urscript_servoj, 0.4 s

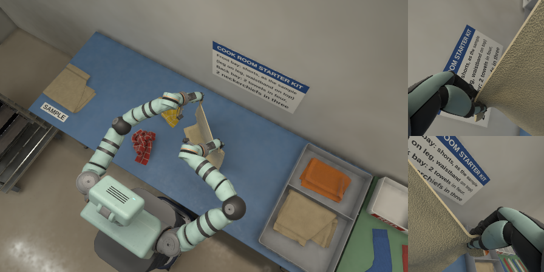R joints 119 59 -90 114 109 -122 150, 507 -170 400, 25 -16 -95, 80 -52 30, 0, tips 9 34 105, 18 39 104, 4 44 106. L joints 86 30 -39 68 73 -79 28, 672 35 399, 39 3 -92, -73 62 -29, 0, tips 12 -32 105, 18 -43 106, 3 -41 105. Torso joints 299. Base. Camera 128 -360 1707, 28 20 -94, 52 -85 -2
servoj([2.0731, 1.0319, -1.5747, 1.9951, 1.8937, -2.1342, 2.6237]) # right
rq_move(255) # right
set_thumb([0.009, 0.034, 0.105]) # right
set_index([0.018, 0.039, 0.104]) # right
set_middle([0.004, 0.044, 0.106]) # right
servoj([1.5075, 0.5171, -0.6771, 1.1953, 1.2776, -1.3841, 0.4859]) # left
rq_move(255) # left
set_thumb([0.012, -0.032, 0.105]) # left
set_index([0.018, -0.043, 0.106]) # left
set_middle([0.003, -0.041, 0.105]) # left
set_torso([0.299])
set_base([0.000, 0.000, 0.0000])

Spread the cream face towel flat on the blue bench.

servoj([1.9470, 1.0450, -1.6010, 1.9928, 1.6581, -2.0816, 2.6042]) # right
set_thumb([0.018, 0.073, 0.082]) # right
set_index([0.014, 0.017, 0.091]) # right
set_middle([0.004, 0.029, 0.098]) # right
servoj([1.4658, 0.4299, -0.6862, 1.0656, 1.1429, -1.1400, 0.3661]) # left
set_thumb([0.018, -0.070, 0.083]) # left
set_index([0.014, -0.017, 0.091]) # left
set_middle([0.004, -0.029, 0.098]) # left
